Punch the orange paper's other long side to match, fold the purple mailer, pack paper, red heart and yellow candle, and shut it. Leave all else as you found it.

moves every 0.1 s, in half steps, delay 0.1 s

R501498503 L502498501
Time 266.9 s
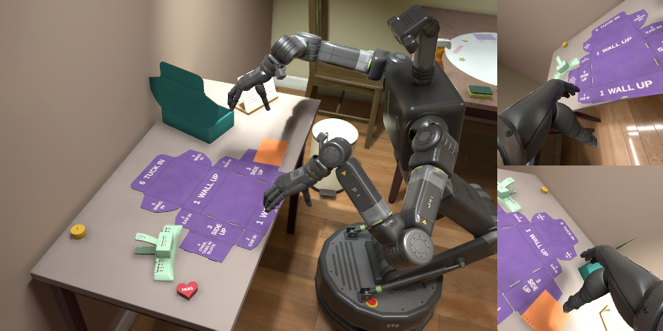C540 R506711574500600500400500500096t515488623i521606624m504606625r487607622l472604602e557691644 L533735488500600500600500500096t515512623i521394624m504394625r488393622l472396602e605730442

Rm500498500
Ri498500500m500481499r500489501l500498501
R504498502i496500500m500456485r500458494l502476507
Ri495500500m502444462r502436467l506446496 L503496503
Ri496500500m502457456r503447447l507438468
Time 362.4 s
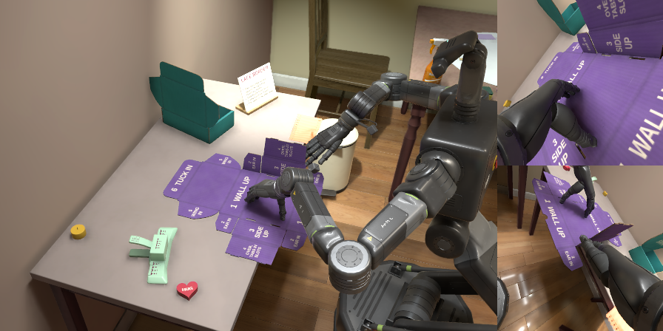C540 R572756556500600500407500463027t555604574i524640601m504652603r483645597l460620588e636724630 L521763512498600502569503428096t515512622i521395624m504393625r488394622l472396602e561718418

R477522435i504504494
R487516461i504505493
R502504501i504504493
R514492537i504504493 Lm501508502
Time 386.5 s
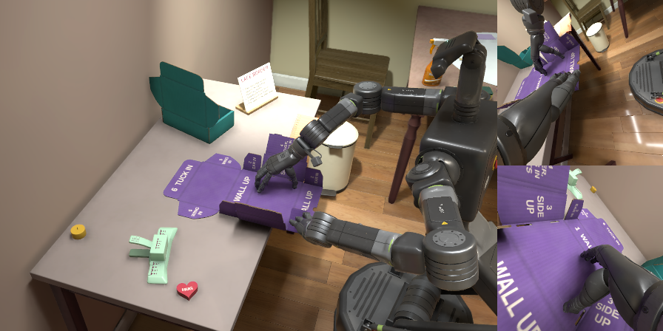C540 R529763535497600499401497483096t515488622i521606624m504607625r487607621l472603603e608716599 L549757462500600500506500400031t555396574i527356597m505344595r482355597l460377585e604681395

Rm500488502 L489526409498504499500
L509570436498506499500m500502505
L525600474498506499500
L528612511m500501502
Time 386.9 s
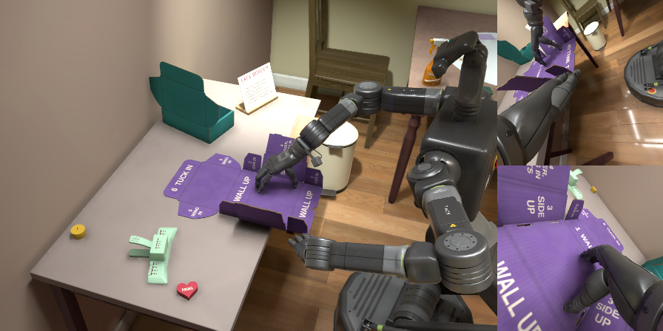C540 R529763534497600499402497483096t515488622i521606624m504605625r487607621l472603603e608716599 L550768449500600500503500400030t555396574i527356597m505346601r482355597l460377585e607683394

Rm501490502 L527594547
Rm501491502 L531552582
L532504589
L525460566
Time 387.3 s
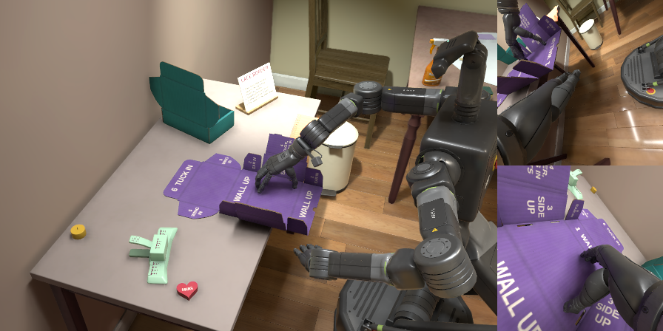C540 R529763535497600499402497483096t515488622i521606624m504605625r487607621l472603603e608716599 L556780461500600500502500400030t555396574i527356597m504347602r482355597l460377585e598685396

L510436535
Rm500492502 L498424514
L487424514
Rm500493502 L472426518r501497497
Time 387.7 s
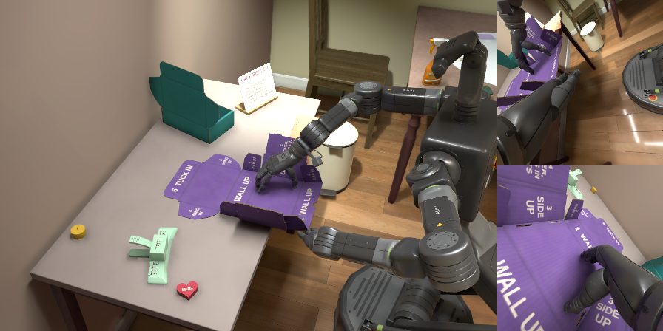C540 R529763534497600499402497483096t514488622i521606624m504604625r487607621l472603603e608716599 L556767465500600499502499400030t555396574i527356597m504347602r482360603l460377585e602681396

L461436528r501494493
Rt503505501m500494502 L456450535r500492491
Rm501495502 L458466538r499490488
Rt505504501 L462478535
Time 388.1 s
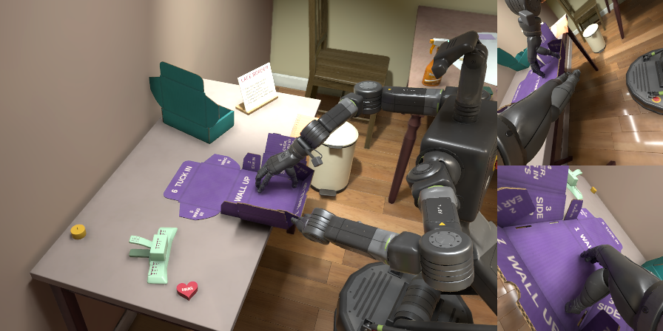C540 R529763535497600500402497483096t512490622i521606624m503604626r487607621l472603603e608716599 L549758469501600499502499400030t555396574i527356597m504347602r484362605l460377585e598683396

Rm502496502 Lr498489487
Rt505502501 L500502500
Rt505502501m502496501 L520512470r496494493l500502502
Rm502497501 L526516437r495495495
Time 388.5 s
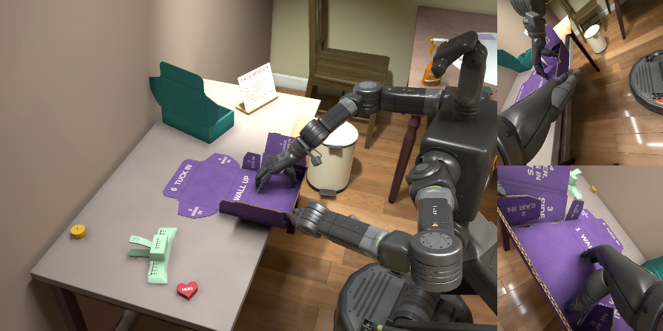C540 R529763535497600499401497483096t514491622i521606624m504604626r487607621l472603603e608716599 L549758470500600499501499400030t555396574i527356597m504347602r485353594l460377586e597683396

Rt505502501 L516514411r495496495l500500499
Rt505502501 L496506393r495497496l500499498
Rm501498501 L483498398r496501501
Rt506501501 L480496418r501504506
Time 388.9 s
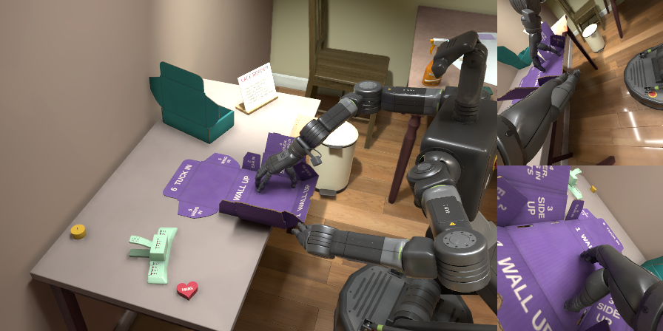C540 R529763535497600499401497483096t514491623i521606624m504605626r487607621l472603603e608715599 L550760452500600500502500400030t555396574i527356597m504347602r480349590l460378585e608681394

L487496450
Rm502499501 L493498477r503504505
Rt507501500
Rt506501500m502500501
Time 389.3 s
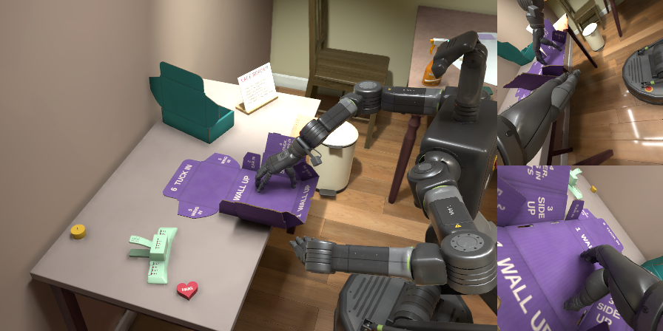C540 R529763535497600499401497483096t516491623i521606624m504605626r487607621l472603603e608715599 L548759445500600500502500400030t555396574i527356597m504347602r483355597l460377585e610682394

hold
Rt505501500
Rm501500500
L497500501
Rm501501500 L497502503
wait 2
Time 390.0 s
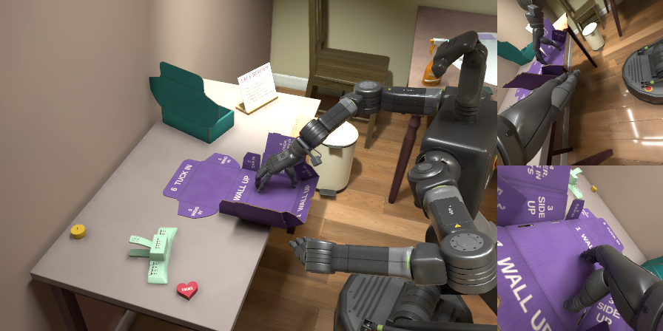C540 R529763535498600500401498483096t516491623i521606624m504605625r487607621l472603603e608715599 L548760445500600500502500400030t555396574i527356597m504347602r483355597l460377585e610682394

Rt505501500
Rt504501500
Rm501501501
hold
Rm502502501
hold
Rm502502501
Rt504500500
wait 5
Rm502503501
hold
hold
hold
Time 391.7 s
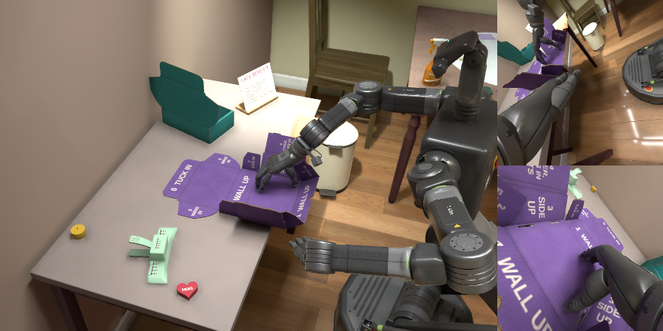C540 R529763535497600499401497483096t515491622i521606624m504606626r487607621l472603603e608716599 L548760445500600500502500400030t555396574i527356597m504347602r483355597l460377585e610682394

hold
Rm502504500
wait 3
Rm501502500
L495500502
Rm501501500 L479502503
L458504505500498500500
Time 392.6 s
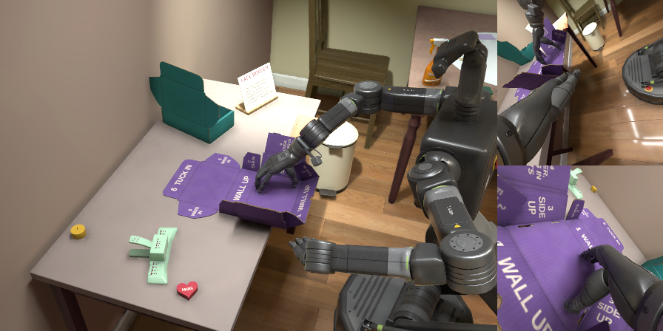C540 R529763535497600499401497483096t515491622i521606624m505608625r487607621l472603603e608716599 L547760445500600500502500400030t555396574i527356597m504347602r483355597l460377585e609682394

L428508509
Rm501500500 L405512516502496501500
L391514527505492502500
Rm500499501 L389516536507488503500
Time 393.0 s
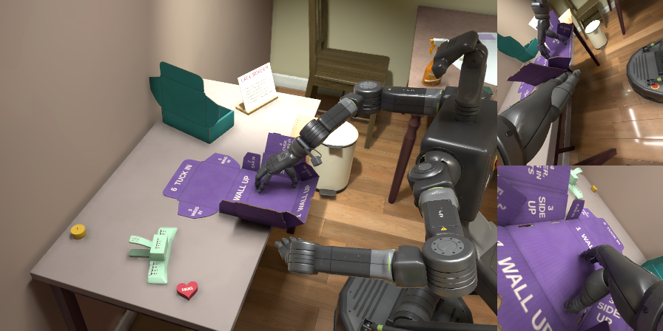C540 R529763535498600499401498483096t515491622i521606624m505608625r487607621l472603603e608715599 L533762447500600501504501400030t555396574i527356597m504347602r483355597l460377585e595689396

L391516543508486506500
L392516543510486507500
Rm500499501 L393514546510486507500
R504520500500502500500 L392514545510486507500
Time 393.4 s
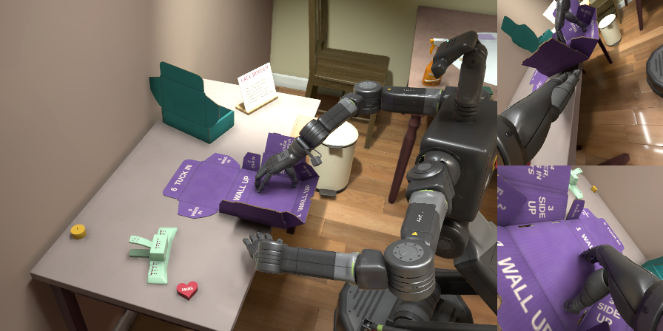C540 R529763535498600499402498483096t515491622i521606624m504608625r487607621l472603603e608715599 L513765455497600507512507401030t555396574i527356597m504347602r483355597l460377585e580698401

R507518499503502508500 L392516545510486507500
R509516500506500516500t504501501m500498501 L393518546510486507500
R511514500510500526500 L402520552515486507500
R512514499511500534500e510514516 L408524562516484507500
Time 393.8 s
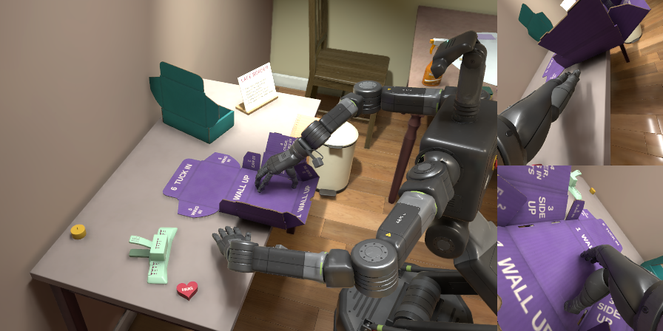C540 R529763535492600502402492482096t515490622i521606624m504607625r487607621l472603603e609716600 L492768463493599514521515403030t555396574i527356597m504347602r483355597l460377585e567707411

R512514499511502534500e509520513 L420532569520484509500
R511514500507502527500e510532507 L431536579522486510500
R506516501503502517500e509536504 L451534588523492508500
L469524598517500506500
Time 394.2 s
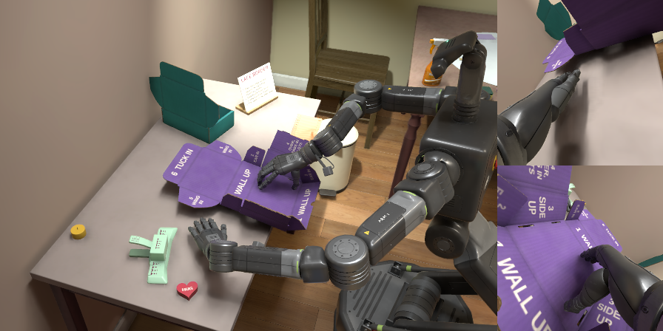C540 R530761534473596508405475482096t514490622i521606624m504607625r487607621l472603603e610718602 L477774477487596526529529409030t555396574i527356597m504347602r483355597l460377585e557716422

R501520503500500504500 L489514602511510505500
Rm501499501 L499506598507516503500
L505504581505516502500
R500520504500500500500 L503498556502510501500
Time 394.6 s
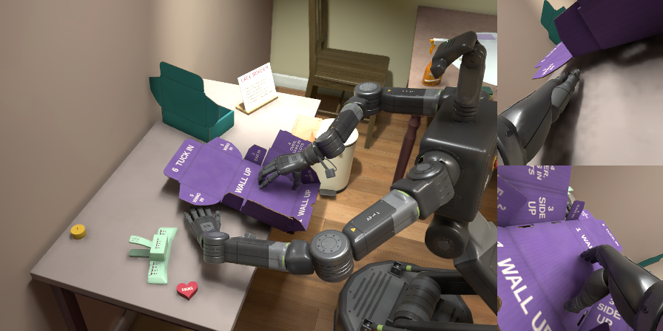C540 R530761534471595508405473482096t514490622i521606624m504606626r487607621l472603603e610719602 L474777496487593534522536410030t555396574i527356597m504347602r483355597l460377585e552722432

R498524504497500492500 L497482531
R498528505493502481500m501499500 L490462513497502501500
R495532506490502474500 L485436504492504503500i500499499
R495536506488500468500 L486416502485506504500
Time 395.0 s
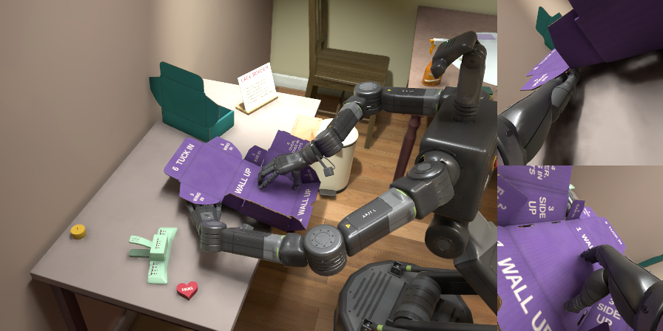C540 R530762534479598506404480483096t514490622i521606624m504607625r487607621l472603603e609718601 L473774501487593534519536409030t555396574i527356597m504347602r483355597l460377585e550720435

R496536505488500468500m501498501 L494402504482510505500i500499498
R498538504490500474500 L502398501481512507500t499499499
R503536503495500482500 L509398500480516506500i500501500
L515402496480516506500t499499499i500501501
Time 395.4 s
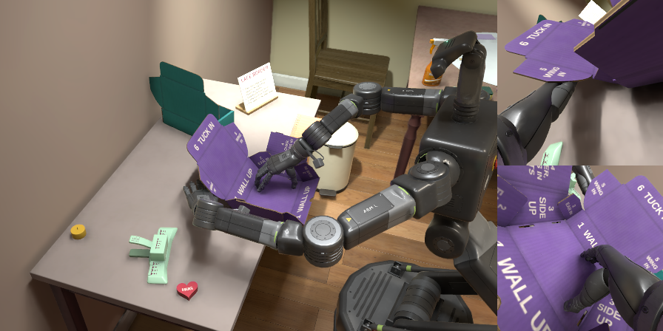C540 R529763535496600500402496483096t515489622i521606624m504606625r487607621l472603603e608717598 L472756501485596524511526404030t554396575i527355595m504347602r483355597l460377585e548712435

L525410494480516506500
Rm501499502 L534420489481516509500e506460483
L540434485483516508500e513466475
L542450486486514507500t501500500
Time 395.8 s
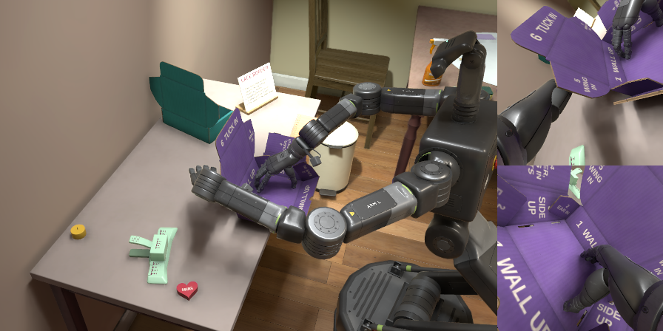C540 R529763535498600500402498483096t515490622i521606624m504606625r487607621l472603603e608717598 L476740499482598513500514401029t553395574i527356596m504347602r483355597l460377585e549704433

Rm501499502 L538462489489510504500t502500500
R506532501 L527476493494506504500t503501500
L504500495499498502500t503501499
L480526500504492502500
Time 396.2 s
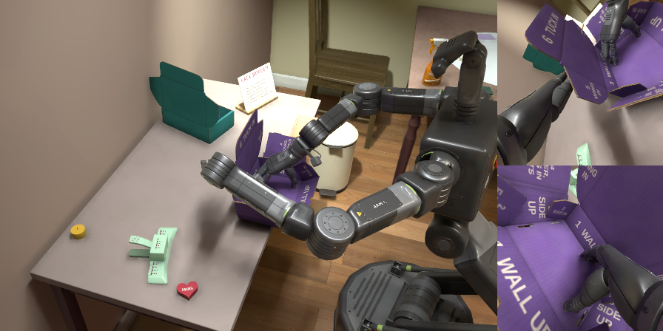C540 R529763535497600500402497483096t515490622i521606624m504606625r487607621l472603603e608717598 L483734497480598508494507400029t553395574i527357597m504347602r483355597l460377585e551702429

L456554504509484500500t504501499
L444568499508480501500t502500500
L448562463499478506500
L461546421489478510500t500500501
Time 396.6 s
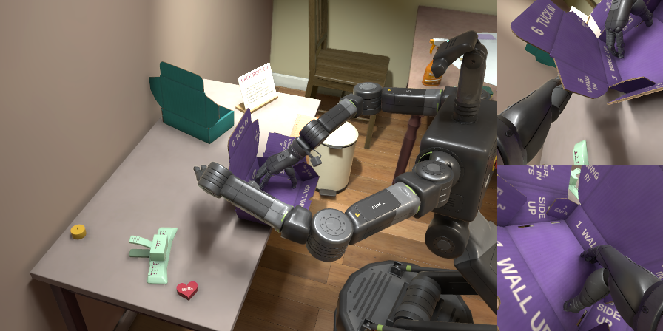C540 R529763535497600500402497483096t515490622i521606624m504606625r487607621l472603603e608717598 L475744497479597510504512401030t557396573i527357597m504347602r483355597l460377585e550706431

L477530391485478509500t501501501
L488518385486480502500t500500501
L496510406487486499500t501501500e521488468
L498504436491490496500t499500500
